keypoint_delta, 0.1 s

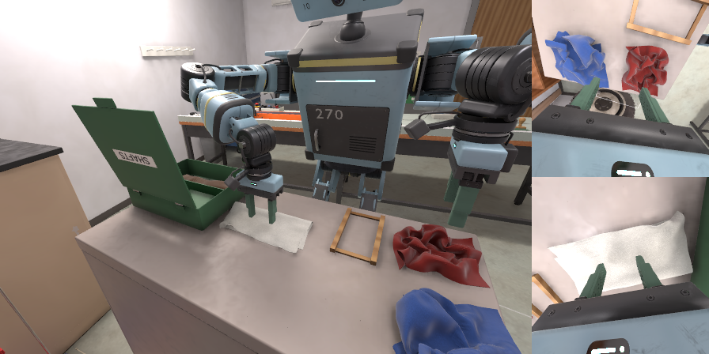R -30 377 541, 0 100 0, -86 0 51, 54. L 310 242 350, 0 100 -1, 49 1 87, 70. Base. Camera 420, -2 44 90, 100 5 0

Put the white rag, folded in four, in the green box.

R505508509496500502504500498 B500500500
